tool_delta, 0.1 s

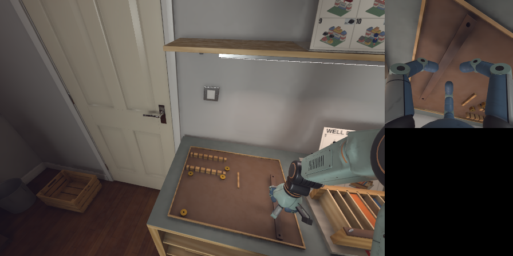R 358 657 312, 2 100 5, -95 0 30, 44, tips 0 -30 133, 26 16 132, -25 15 132. Base. Camera 1573, 0 60 80, 100 0 0

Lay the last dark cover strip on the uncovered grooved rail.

R501500512500500500501t500499500i499500500m500500500
